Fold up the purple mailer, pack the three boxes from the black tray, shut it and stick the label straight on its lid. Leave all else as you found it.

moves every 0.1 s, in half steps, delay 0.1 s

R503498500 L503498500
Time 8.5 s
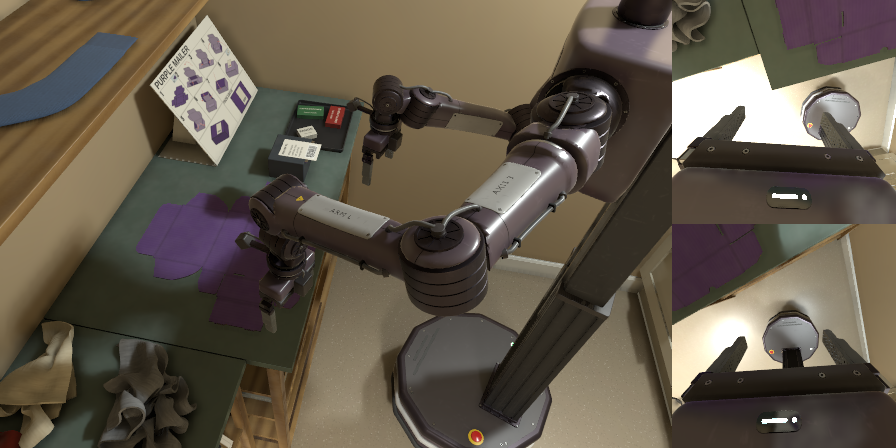C549 R535710477500600500551500586110e622679484 L486711376500600500552500586110e538613331

B503502504
B512509516
R502500501 L502500501 B523517531
B533524543
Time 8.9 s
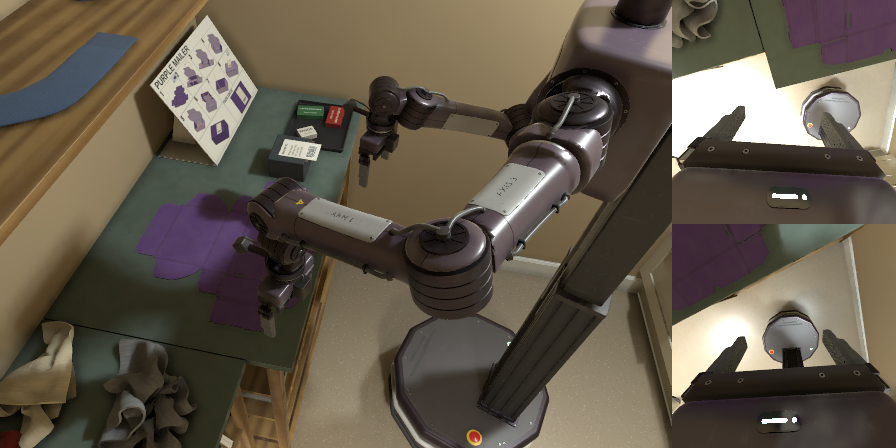C549 R528709472500600500547500588110e612679483 L484710369499600500548501588110e536613326

B539529551
B541532554
B539530552
B534526546
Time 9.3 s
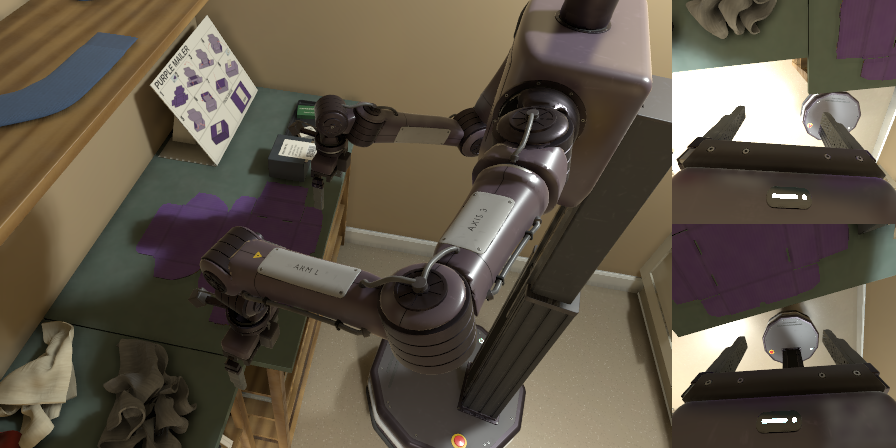C549 R497710451501600500533499594110e582679476 L470712342501600500533500594110e531613309

B526519535
B515511521
hold
hold
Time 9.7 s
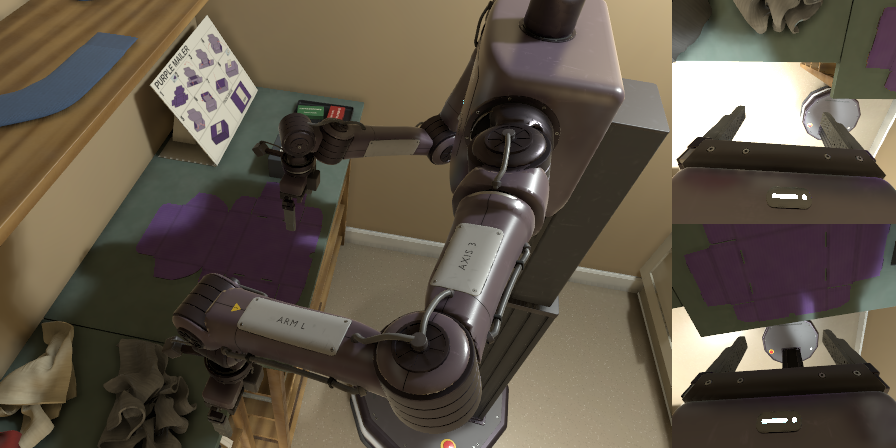C549 R487710440501600501526499597110e570679472 L468711330500600500526500597110e531613301

hold
hold
hold
hold
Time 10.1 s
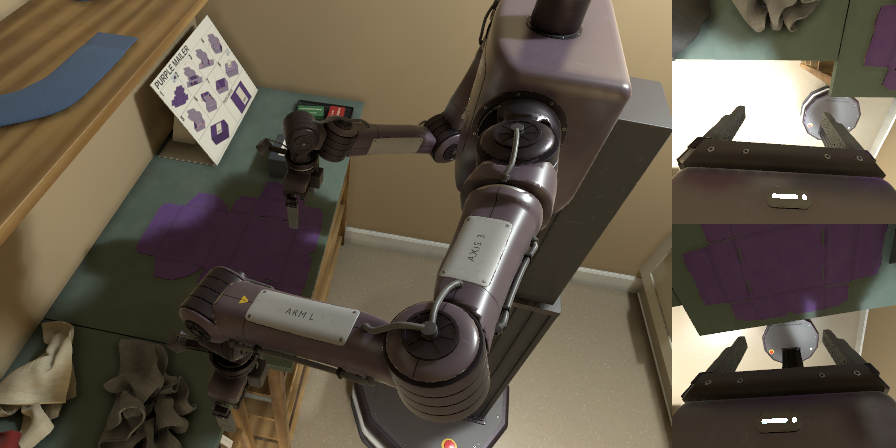C549 R488710441500600500526500597110e570679472 L469710331500600500526500596110e531613301

hold
hold
hold
hold
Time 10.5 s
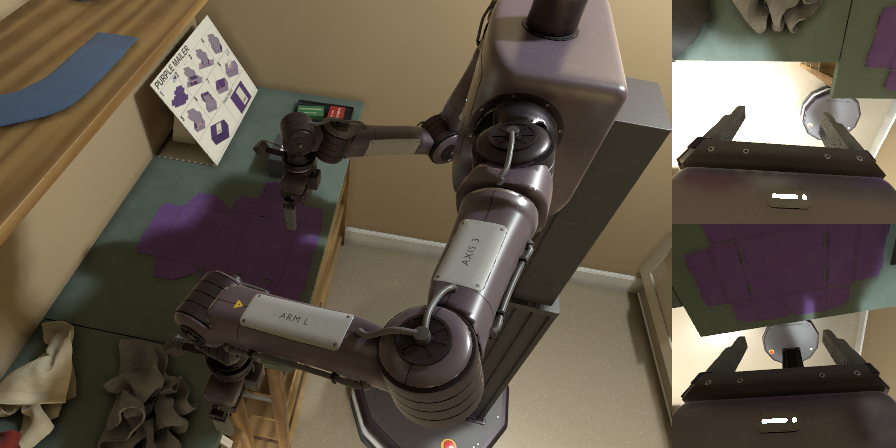C549 R488710441500600500526500597110e570679472 L469711331500600500526500596110e531613301

R502502501 L502500501
R500512500e494510498 L500512500e495514504
R500526500e494526498 L502528501e496530502
R503540502e497538498 L503540502e496542502
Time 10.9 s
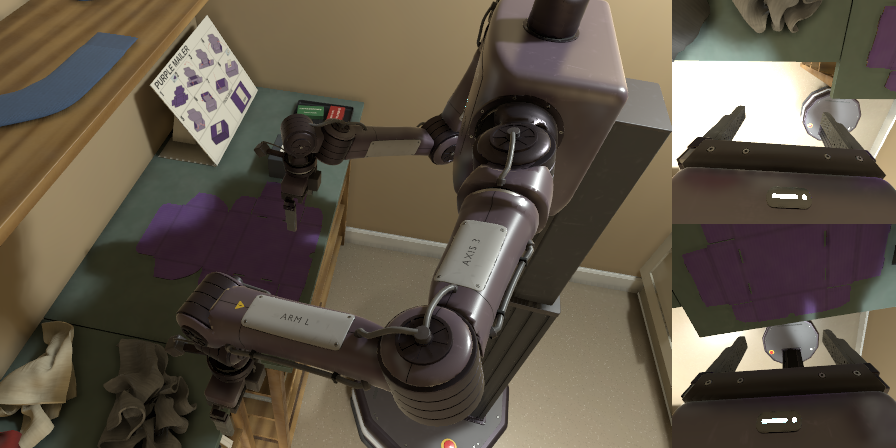C549 R488713441500600500526500597110e569682472 L469714330500600500526500596110e530616301

R503548502e500540497 L503548502e495544504
R504546501e498540499 L503544502e495542504
R504540501e497540498 L503538502e496542502
R502538501e495540496 L502538501e496544502
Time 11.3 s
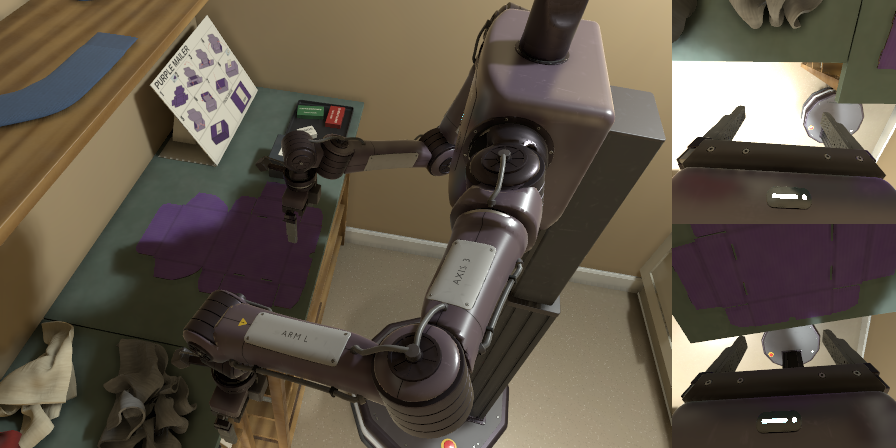C549 R488723441500600500526500597110e570691472 L469724331500600500526500596110e530625302

R502540501e495540496 L503540500e496544502
R502540501e496540499 L502538501e496542502
R502536501e496540499 L503534502e496542502
R503526502e491538498 L503526502e500540500
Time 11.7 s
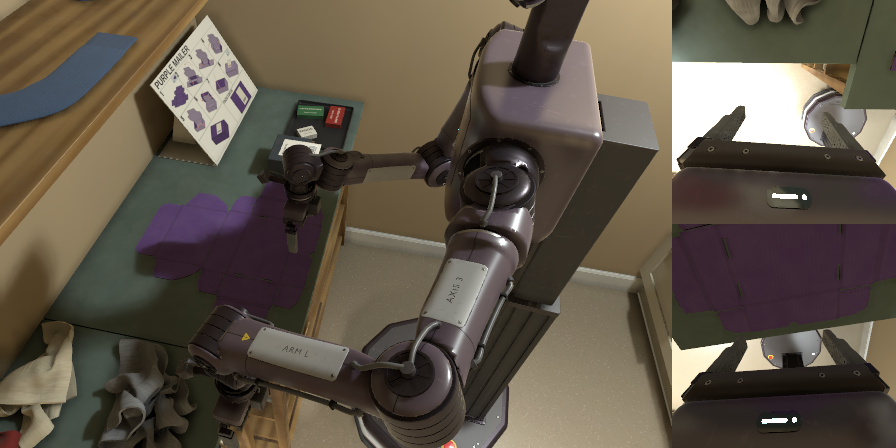C549 R488731441500600500526500597110e570698472 L469732330500600500526500596110e530632302

R503512502e494522498 L504512501e499524502
hold
L502498501
hold
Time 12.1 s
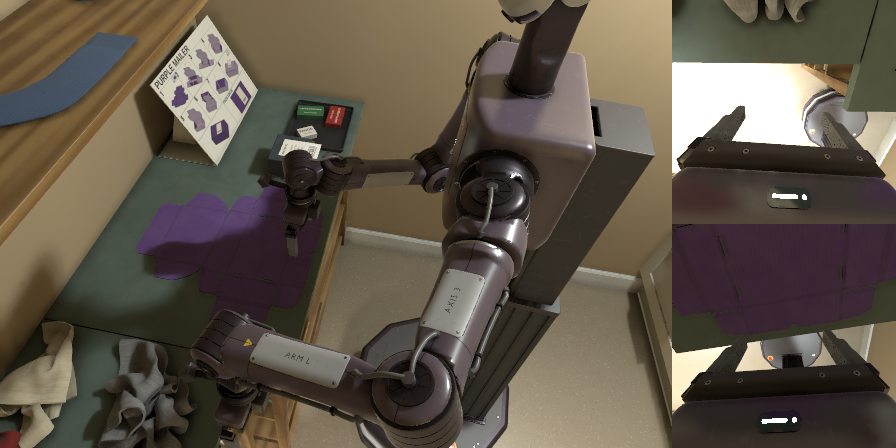C549 R488734441500600500526500597110e569703472 L469735331500600500526500596110e531637301

hold
hold
R499500502500500503500
R486498505504498508500
R469494512508494516500
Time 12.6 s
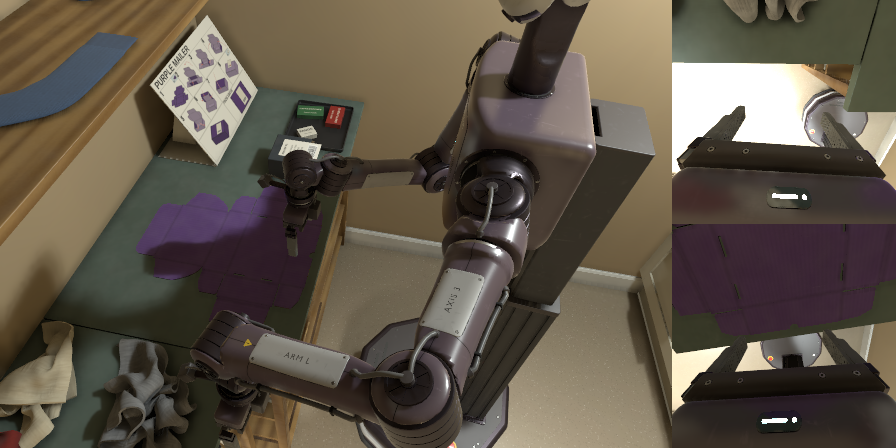C549 R487734441499600501526499597110e569703473 L469735330500600500526500596110e530637301

R450488517511490526500
R433482520514486535500
R418476519516482542500
R409468515517478548500
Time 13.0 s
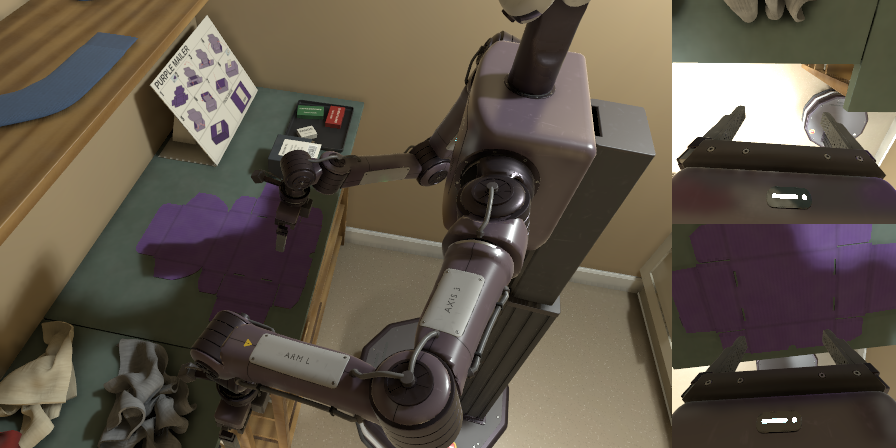C549 R477732444481598508519496598110e566702478 L469735330500600500526500596110e530637301

R407462508517472550500
R407458501514466551500e462472567
R415458494511460548500e462464574
R431466489509454542500e467456575
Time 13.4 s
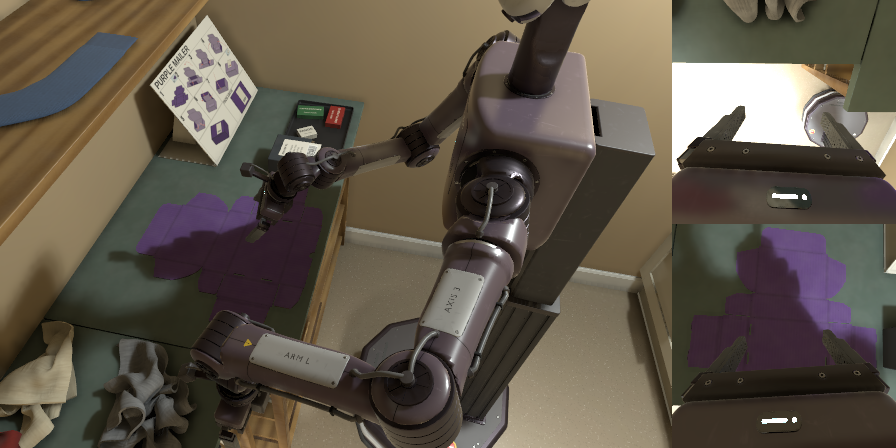C549 R454723445442580511499485599110e556695495 L469735330500600500526500596110e531637301

R450476487506452535500e471450576
R468490493504450525500e474446575
R488506503500450513500e481442573
R506518515499454502500e484438568
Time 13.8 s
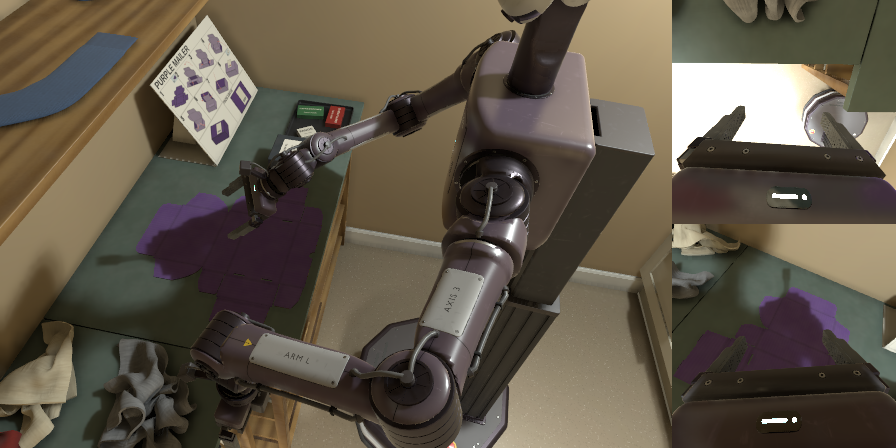C549 R443720443425565490468477592110e551683512 L469735330500600500526500596110e531637301

R523526530499460492500e489436564
R535532544499464484500e494438558
R542532554497470480500e499442552
R547530560495478476500e502446544
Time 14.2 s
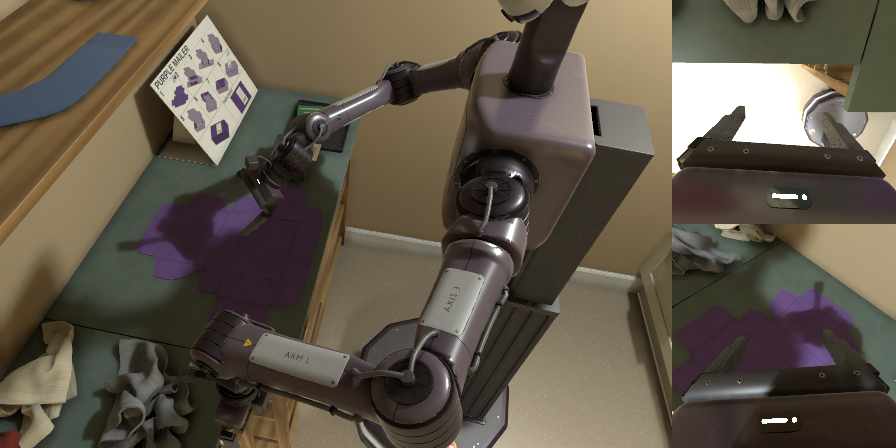C549 R448726450435570469442481579110e550670525 L469735331500600500526500596110e531637301

R549524562495486474500e504452535
R545516556496490475500e504460528
R540512547497492480500e504470521
R532508537496496485500e502476514
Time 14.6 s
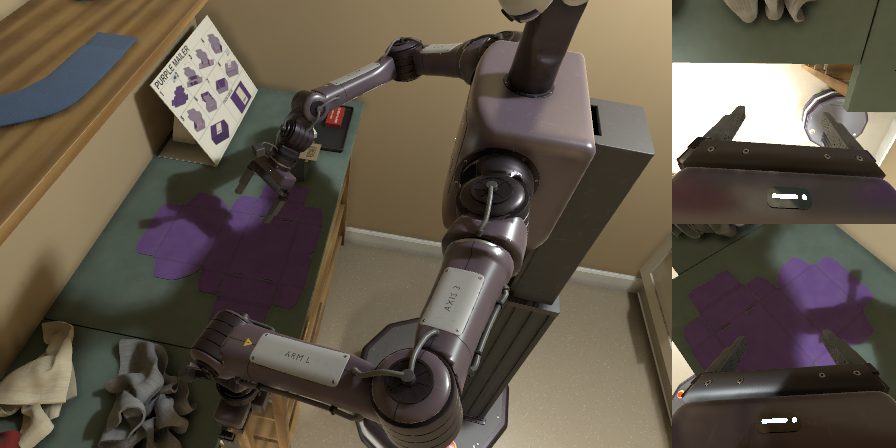C549 R457731463452579461432495573110e553661532 L469735331500600500526500596110e531637301

R522504524498498489500
hold
R505500504
hold
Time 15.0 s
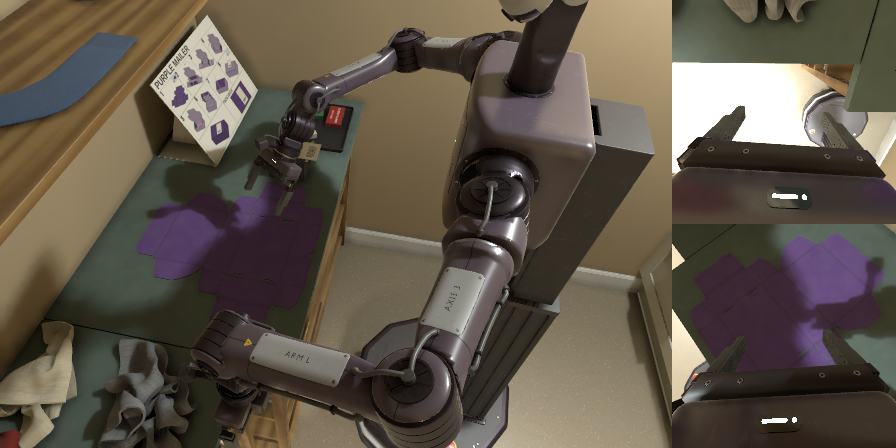C549 R461732467458581459431500572110e553659534 L469735330500600500526500596110e531637301

hold
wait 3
R504498501
hold
hold
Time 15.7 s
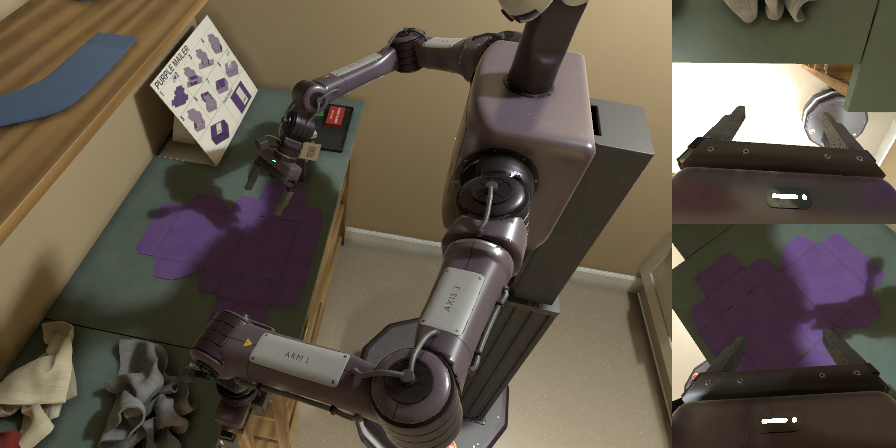C549 R461732467458581459431500572110e553659534 L469735331500600500526500596110e531637301

R503498502500500500460 L501498508502502501460
R503498502500500500460 L494496551504512508460
R502498501500500500460 L489494594505524516460
L487494618507530520500
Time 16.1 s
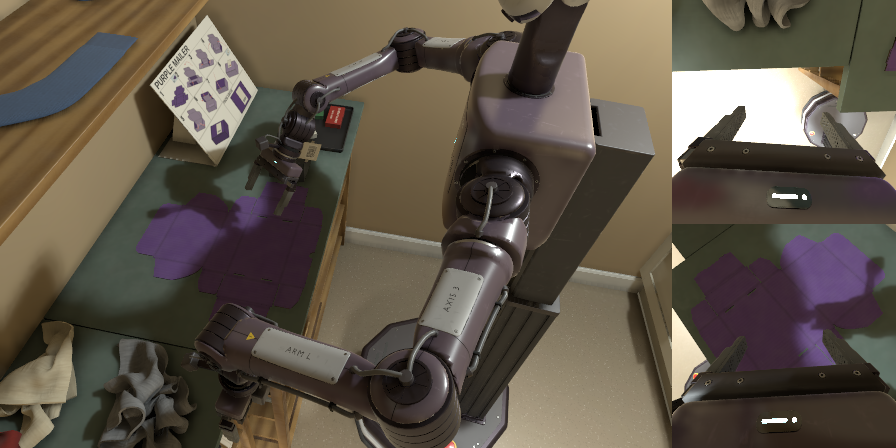C549 R461732467458581459431500572110e553659534 L468735338496600502533499595102e530637302

R503498502500500500460 L486494619508530519460
R504498501500500500460 L487494618508530519460
R503498500499500502460 L485494616509532522460
R503498500499500502460 L485494616509532522460
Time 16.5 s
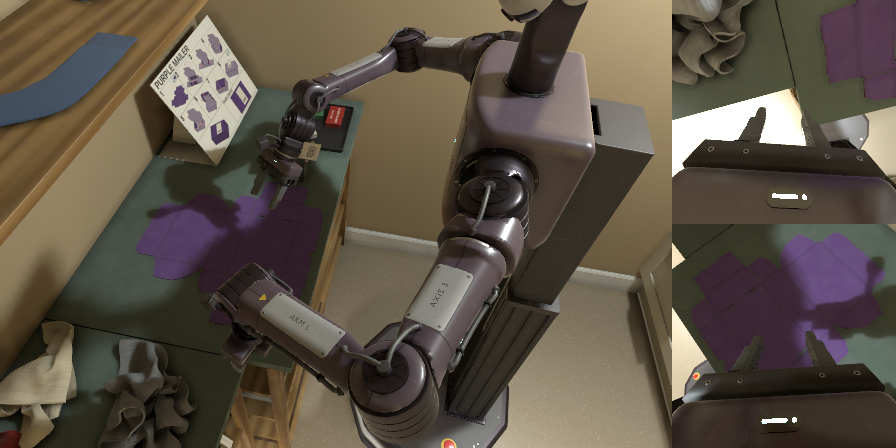C549 R461732467458581459431500572047e553659534 L464734367481598512556501583037e523641306

R502498501500500500460 L487494615510532520463e458510533
R502498501500500500468 L488494616510532520500e458514536
L485492616509530522500e458520539
L487494615509530522500e458520543
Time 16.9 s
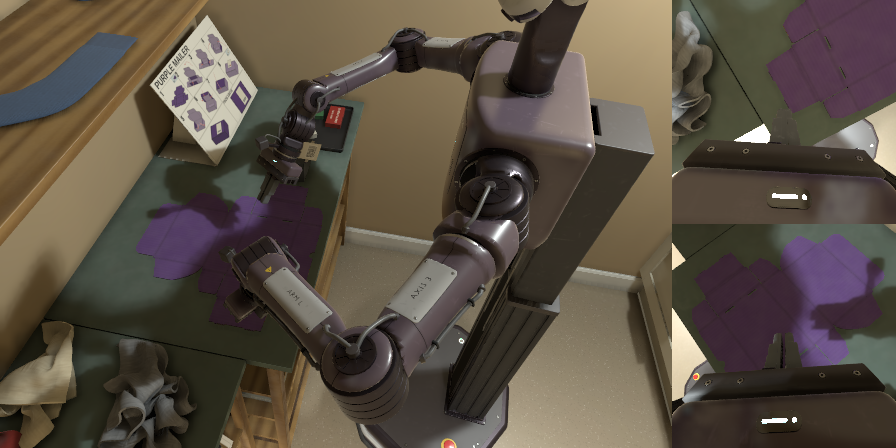C549 R461732467458581459431500572000e553659534 L460733392471593524574506567000e515644313

L485492616510532520500
L487494615508532519500
L487494615509530522500
L485494616509530522500
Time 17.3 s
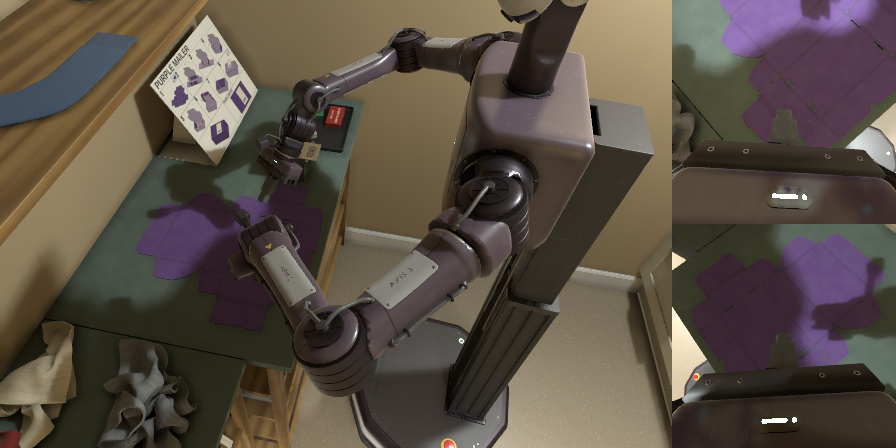C549 R461732467458581459431500572000e553659534 L457732418465586538586514548000e506649324

L488494606508528519500e464516561
L494496565
L499496522502504504500
hold
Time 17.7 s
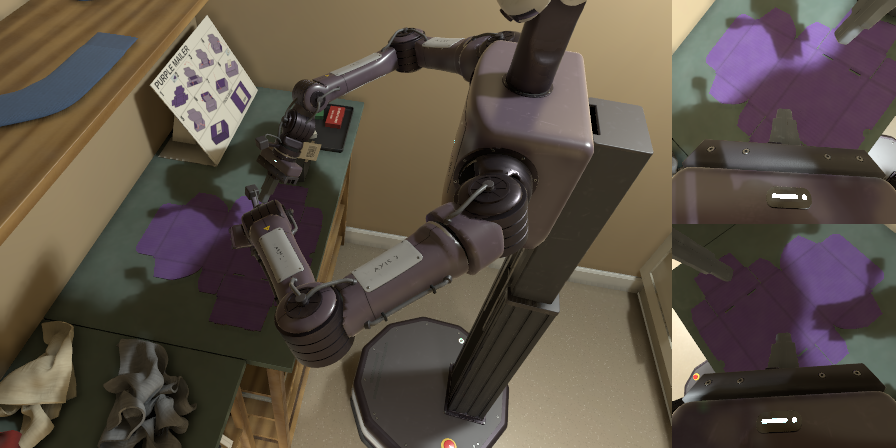C549 R461732467458581459431500572000e553659534 L455732433463581545590520538000e501651332

hold
hold
R502500501
hold
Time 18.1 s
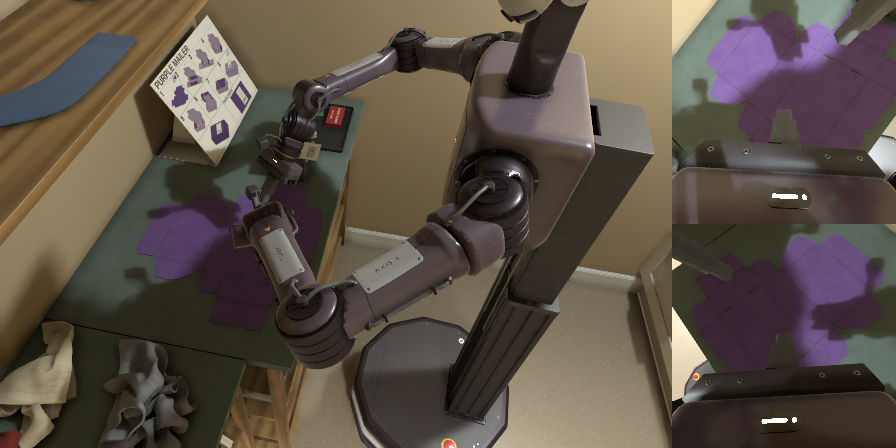C549 R461732467458581459431500572000e553659534 L455731433463581545590520538000e501651332

R502500501
hold
hold
R503534500 L503534500
R504568501 L504570501
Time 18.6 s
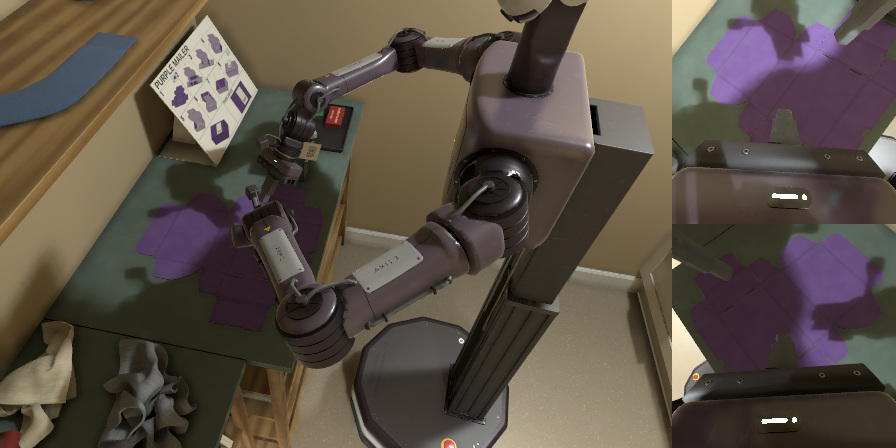C549 R461732467457581459431500572000e553661533 L455732433463581546590520538000e501652332

R503582502 L503584502
R500576503 L502576501
R504566501e491522478 L504564501
R507550500 L504550501
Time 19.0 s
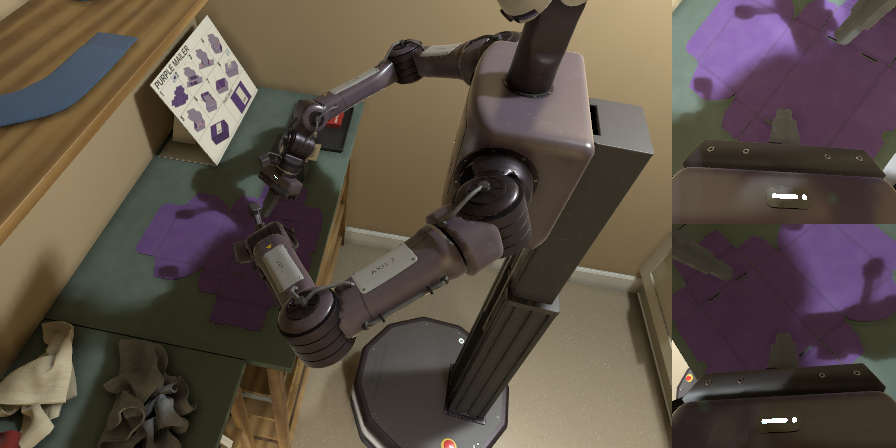C549 R461748468458581459430500572000e553666530 L455748433463581545590520538000e502659336

R503534500 L503536500
R503526500 L504528498
R502514501 L501514498e496504512
R507510500 L507510498
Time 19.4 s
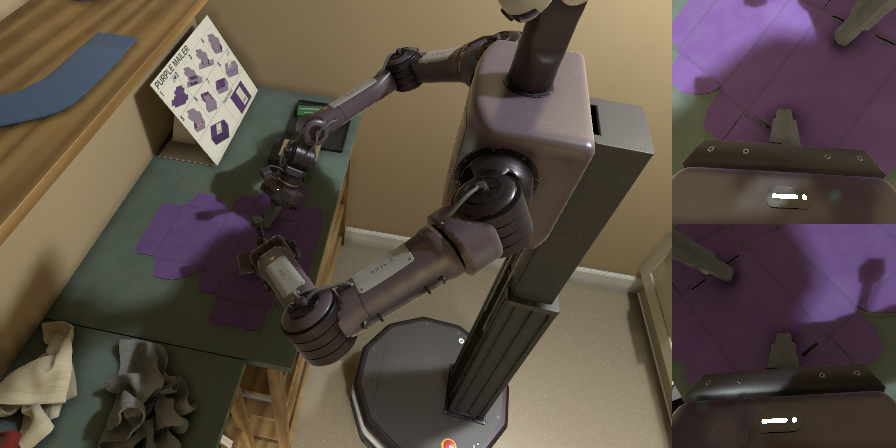C549 R462757468457580459430500572000e552669527 L455756434462581546590521538000e502662339

R530510497 L528510496
R556510495 L556510492
R575510493 L573512492
R579510491501500496500 L582510491
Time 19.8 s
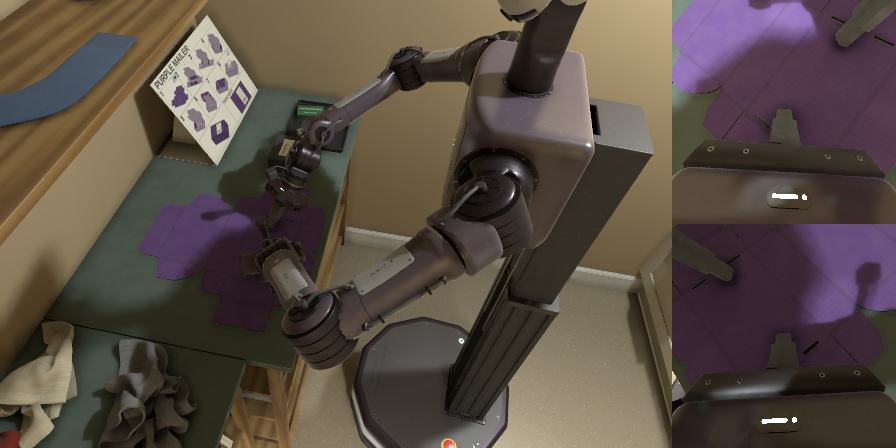C549 R467757467456580459431499572000e559669532 L461756433462580546590521539000e504663335

R576510492 L578510489e510502483
R573510492 L573512489
R573510492e533494520 L574512491
R572510491e530492517 L572510491
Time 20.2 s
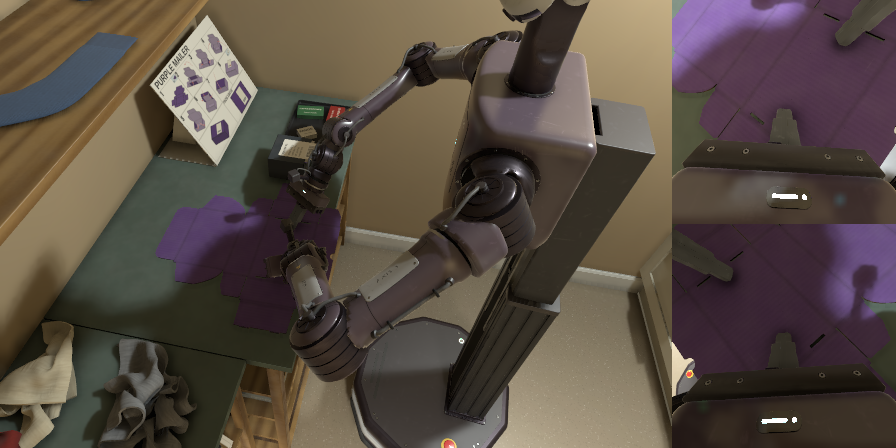C549 R480757466456580459431499573000e566669536 L473756432462580546590521538000e506663332

R549510494 L550512493
L525512496
hold
hold
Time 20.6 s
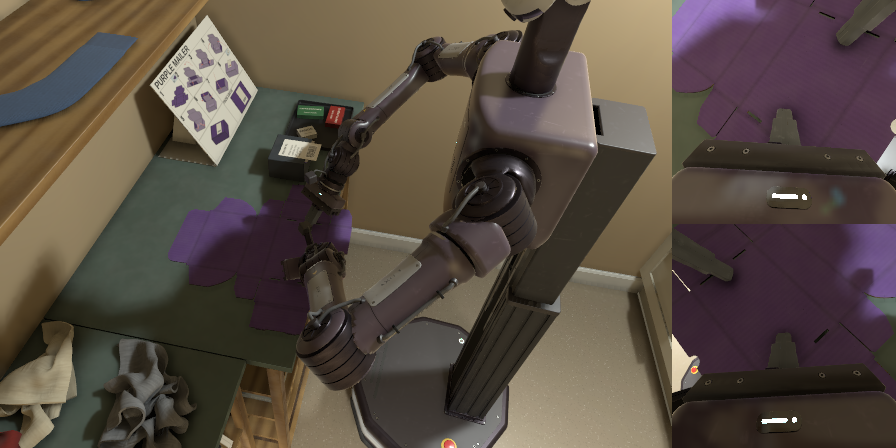C549 R489757465456580459431499573000e571668539 L482756431461580546590521539000e508664330

R540488500508490516534 L486466502500504493500
R572470501515480536500 L456428505504504488500
R586468499519472554500 L414434508506504485500
R592484497523468562500 L390472510508506476500e466476535
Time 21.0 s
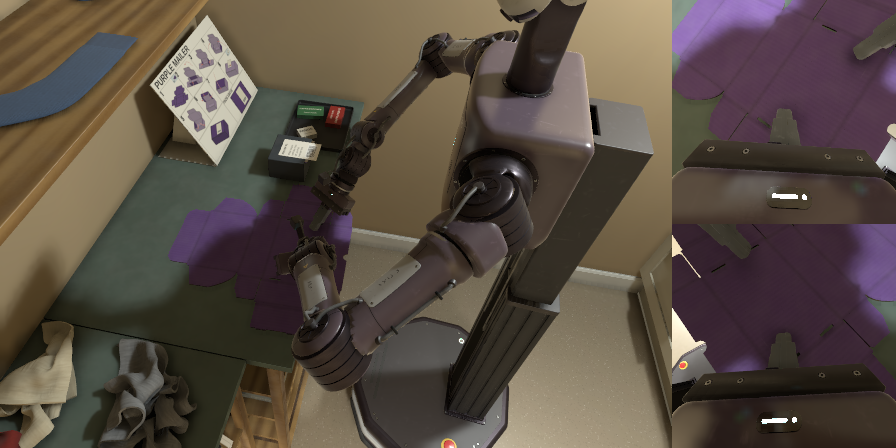C549 R498753465446574460426481565000e583664544 L475748432467581548592515537000e506658329

R592494497525470566500 L373490513510504473500e461484556
R585494496522470567500 L370494513511504476500e460490570
R568498496522472561500 L387496511510504477500e463492580
R551504496519476554500 L402494507507504480500e464490588
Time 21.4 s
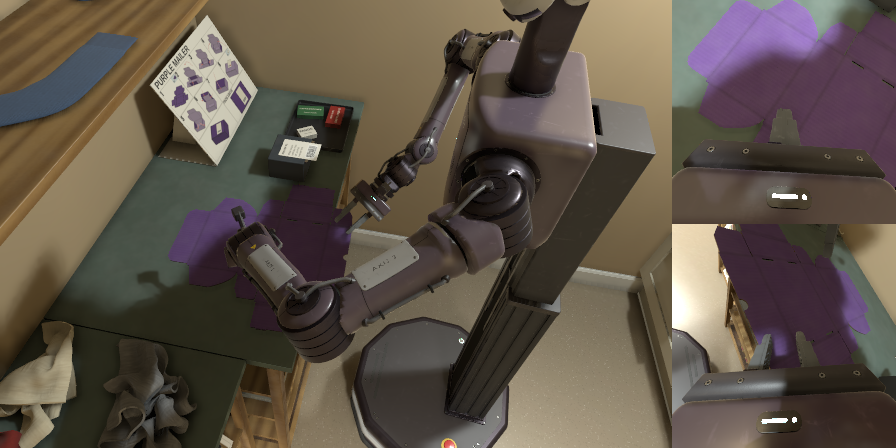C549 R516751464428554457431442543034e594665545 L451746434483582554594497534000e500656339

R539506492518478553500 L422494504506504485500
R527514488520474560500 L457494500
R515520484522472567500 L488496499501500498500
R507522480522470567500e474570448
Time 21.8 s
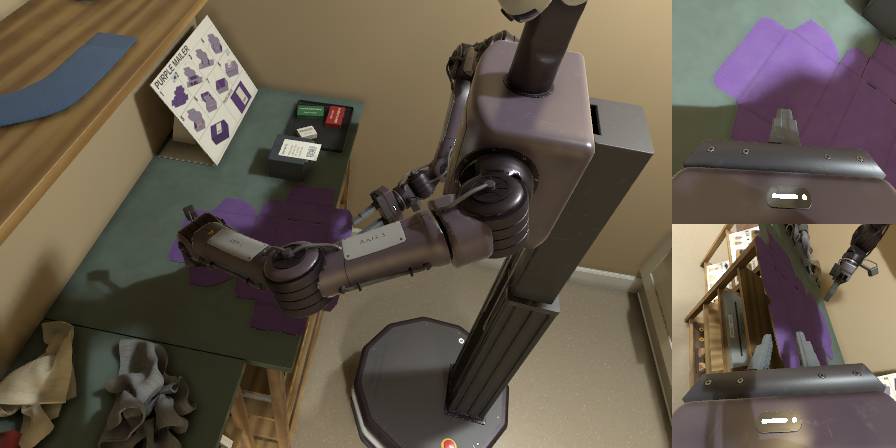C549 R524754463419524447461410518034e595677538 L434745436494581558594485531000e494655354

R496520475522474561488e468566443
R472514464515482544500
R452508457508490523500
R441502456503496510500
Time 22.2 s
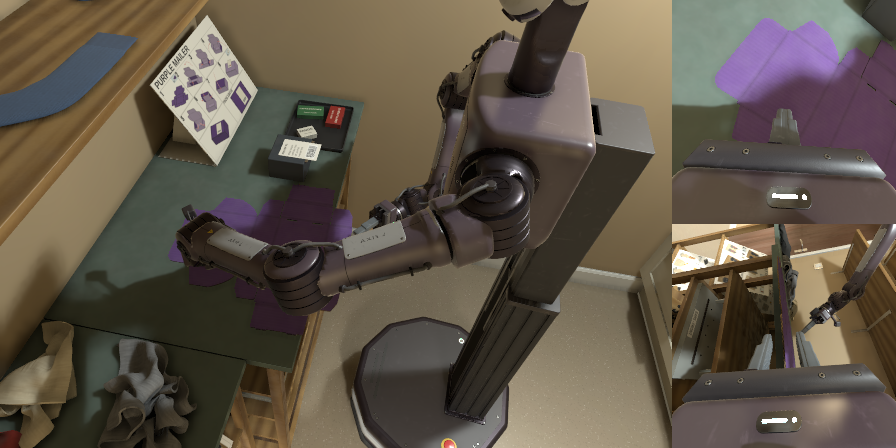C549 R520758456424501435498400501031e588688527 L434745436494581558594485531000e494655354

R448500459502500501476 L498508499
R472500477 L487538500
L480560503
L488546503
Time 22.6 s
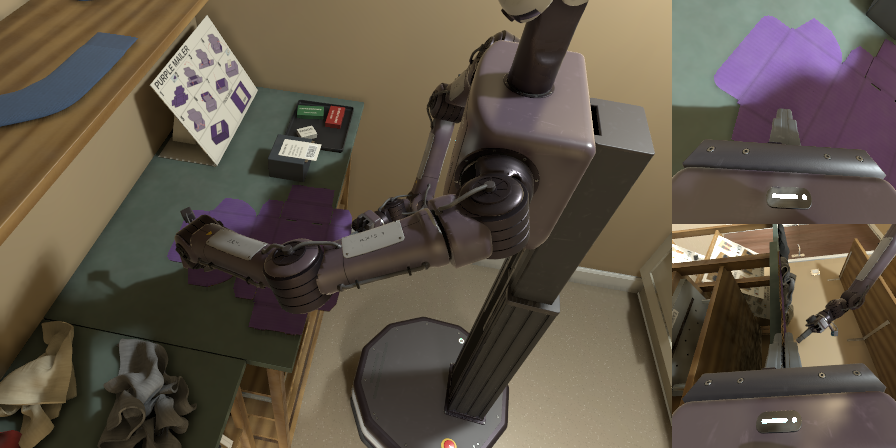C549 R512758449425500434500400500003e584690524 L432751436494581558594485531000e494659362

R502498501 L496522502
L502514497
L504512495
L504508498
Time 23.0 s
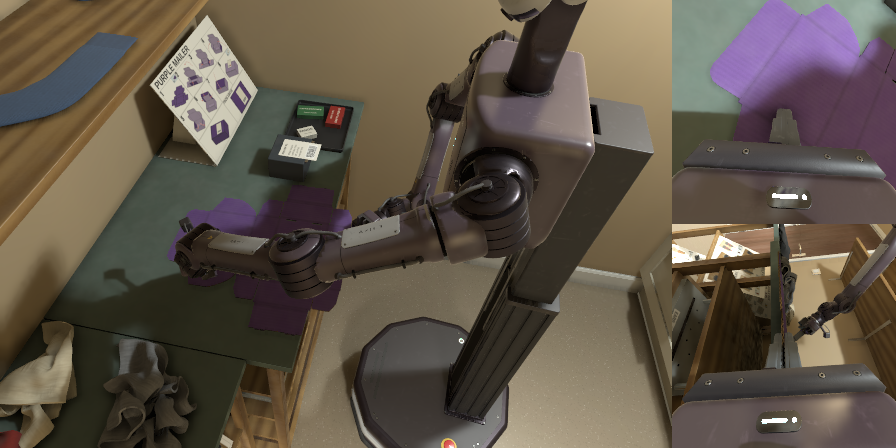C549 R512758450425500434499400500003e584690524 L431756436494581558594485531000e495661365

hold
hold
R497476500496500479500
R493450502492498457500
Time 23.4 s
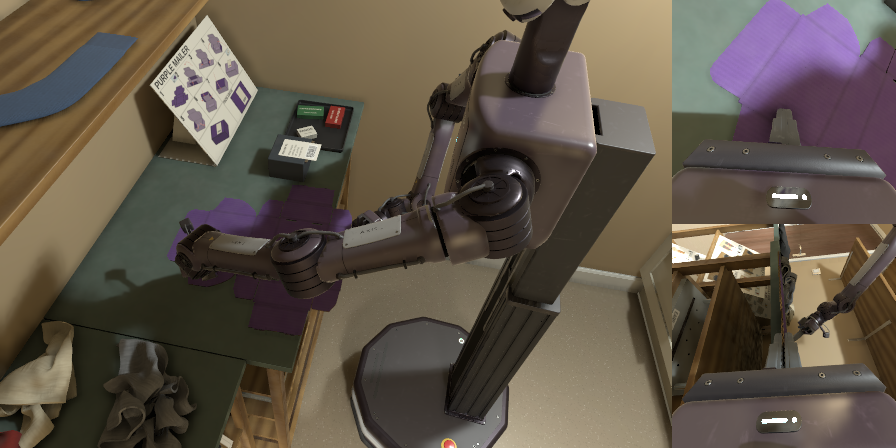C549 R512758450425502434497400500003e584687527 L430756436494581559594485531000e495661366

R486432505489498444500
R479422502490500440500
R466414502490500437500
R455412504488498436500e486406545
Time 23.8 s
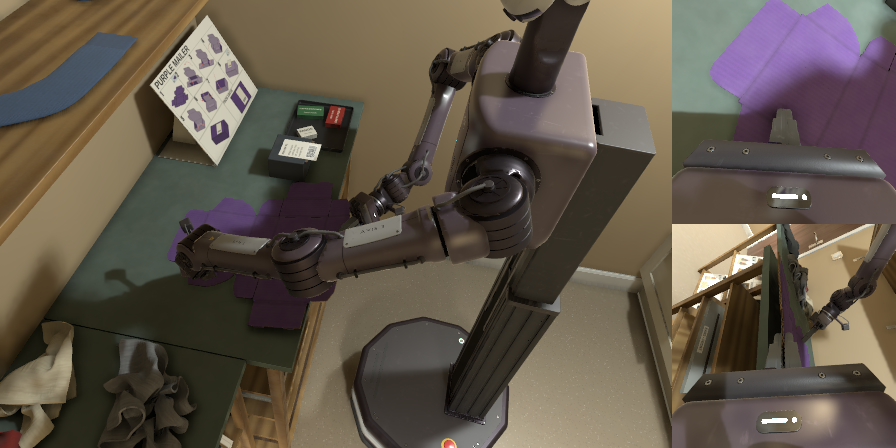C549 R509743450431529433456410506003e584666543 L430756436493581559594485531000e495661366

R441414506489498434500
R431420506489500434500 L508508499500500497500
R420430507488500436500
R410440510488500436500
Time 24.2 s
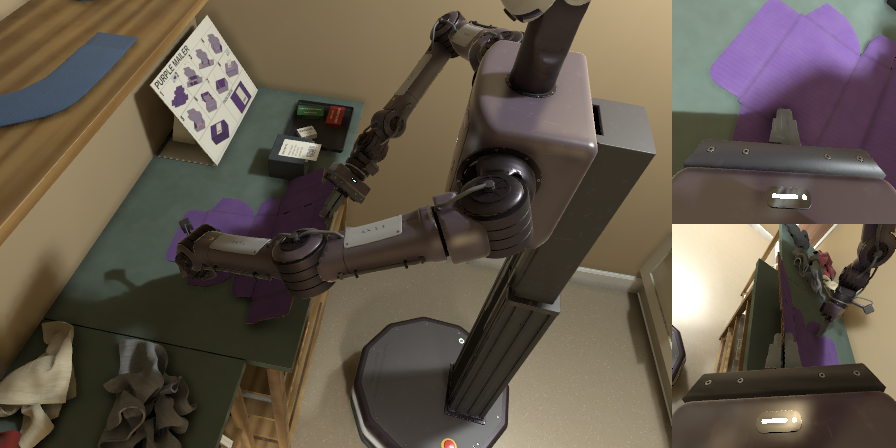C549 R497725452452553430419442512003e576652547 L430756436492581559594486532000e495662366

R403450513488500436500
R400460513490500437500
R403474513490502440500e374472435
R407488511492502444500e372460417
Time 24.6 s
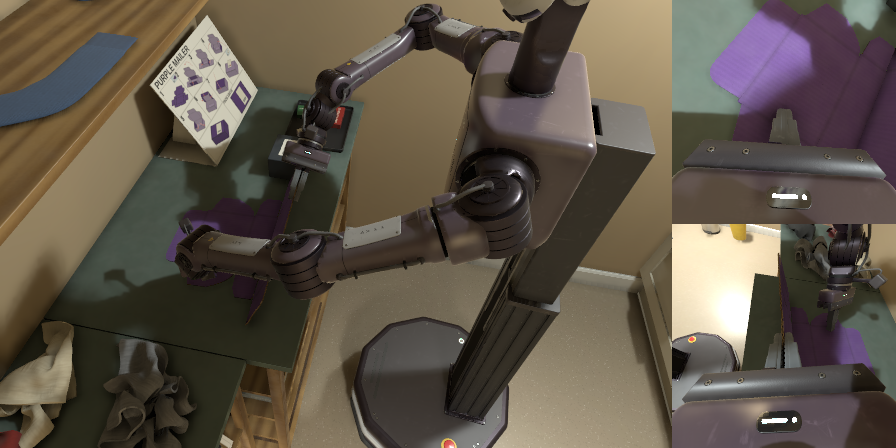C549 R477715455481563425402487514003e553646538 L430756436493581559594486532000e495661366

R418498509494502451500e385468404
R430506507494502458500e399478395
R446506505497502468500
R473504502
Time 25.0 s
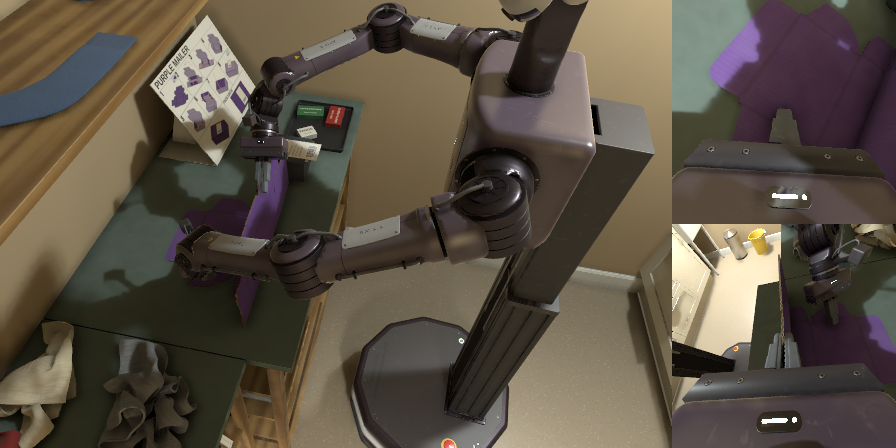C549 R460714458503562421403522513003e532640518 L430756436493581559594485532000e495661365

R504502498503502502500
R538502493504502521500e544516558
R562500491508502533500e574532588
R577502490509500542500e593536589
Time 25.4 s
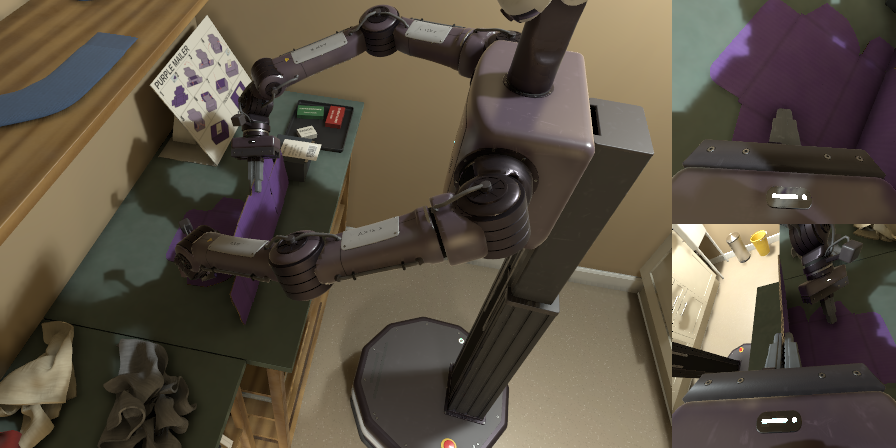C549 R463714457498563422402515515003e540643528 L430756436493581559594485532000e495661365

R583510489508500546500e600526580
R587518487508500549500
R585524486508500549500 L508506496
R566524489506500539500 L511486466502498497500
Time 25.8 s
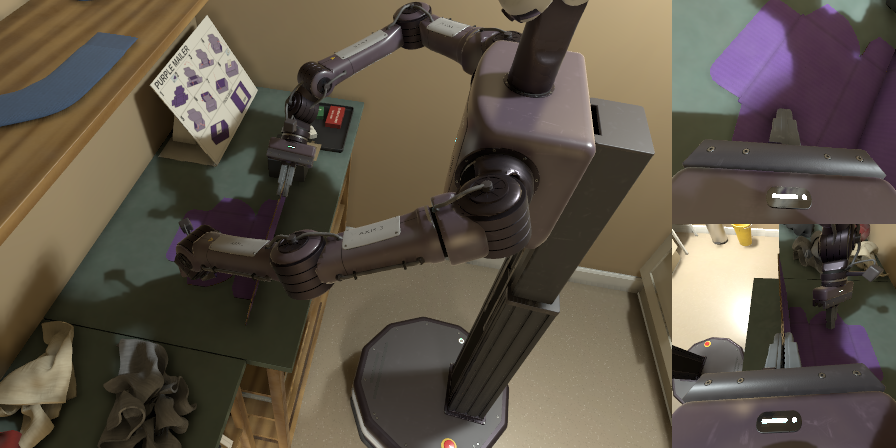C549 R480716455475563426403478515003e563647544 L430756436493581559594485532000e495661365

R540518493503500522500 L513456422509494494500
R525512494502500514500 L507438390518488493500
R523512492502500514500 L507442380523486490500
R525512494502500514500 L507462413516490492500
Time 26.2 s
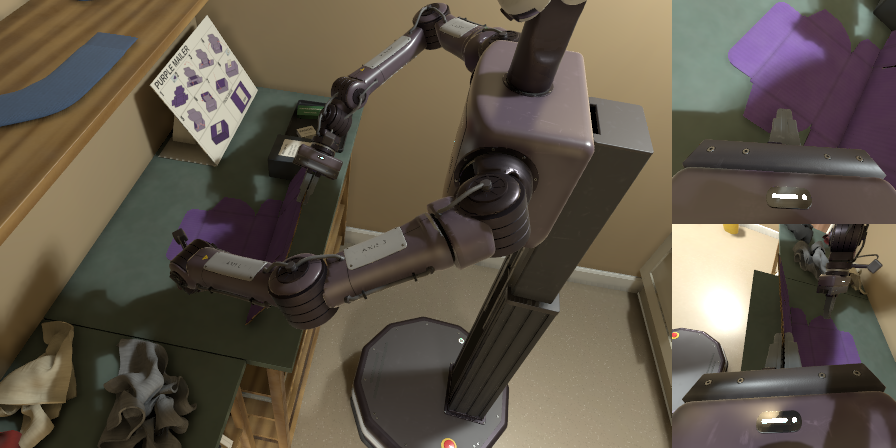C549 R488719453463559428409461514003e571649546 L431748419492576565591479536000e499658340

R525514496502500514500 L505482464508496496500
R534528498502500527500 L505498496508498496500
R552548497505500544500 L507504498512494494500
R562562494508500553500 L510504493515490494500
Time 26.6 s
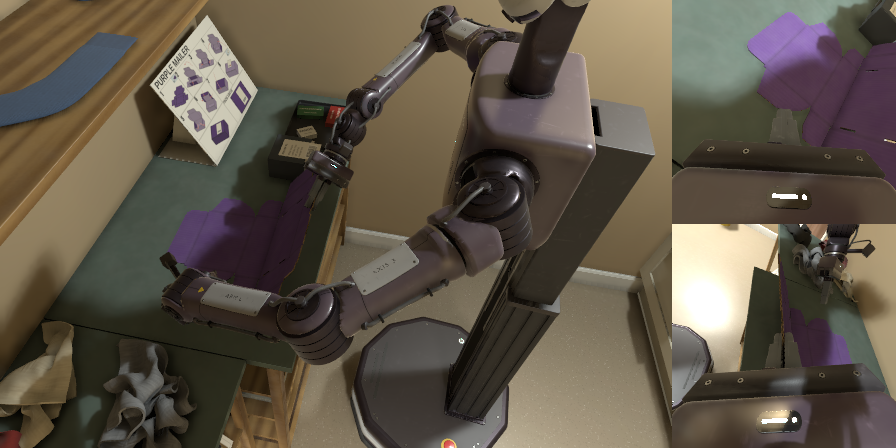C549 R495724452453553430418444512003e579653547 L432745411492570571588472538000e502659336

R559568492507500558500 L512502491516490495500
R552574491507502558500 L510504493519492494500
R542578494508502556500e498578463 L508504493518490493500
R532576497506502555500e489584452 L508506493518490493500
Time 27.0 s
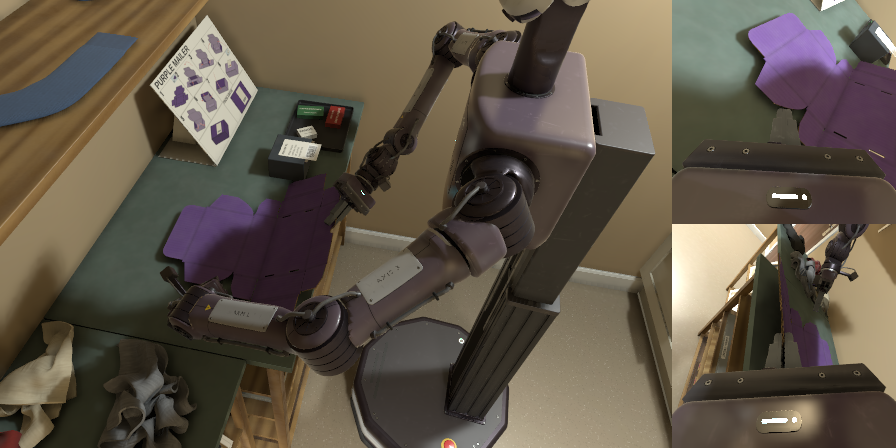C549 R507739450434533432449414508003e583667543 L434746409490561579584462540000e506663333

R522570497508502553500 L508504493516490495500
R517564498508502553500 L506502495512494497500
R514560498508500553500
R511542498506500539500
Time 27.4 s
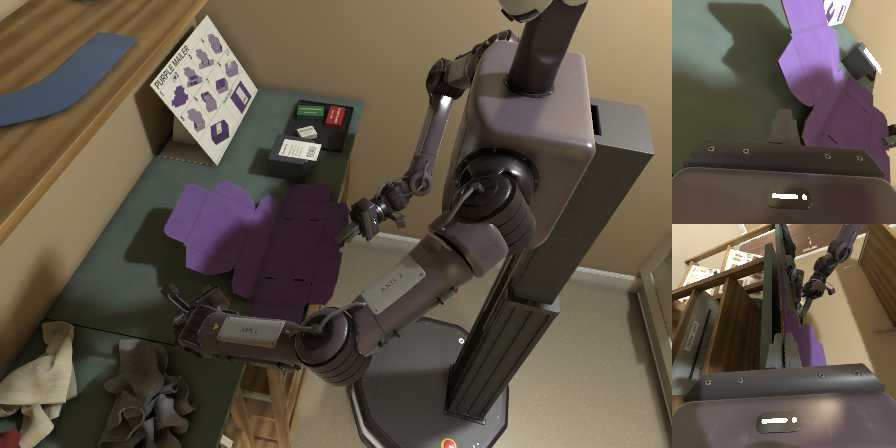C549 R511754450426508434488401502003e583687528 L435747408487553584580455540000e508666332

L504500501
hold
hold
hold
